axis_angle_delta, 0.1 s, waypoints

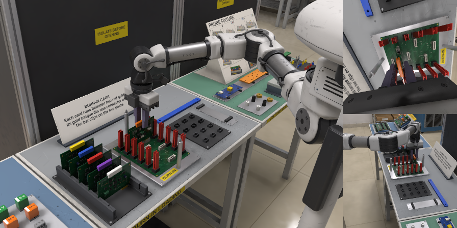R 725 210 109, 1 0 -100, -96 -27 -1, 23. Base. Camera -121 686 737, 70 -49 -52, -55 -83 5

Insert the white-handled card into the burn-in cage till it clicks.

position: 0.0 0.0 0.2; rotation: 0.92 -0.01 0.40 0.6
base: 0.1 0.0 0.0
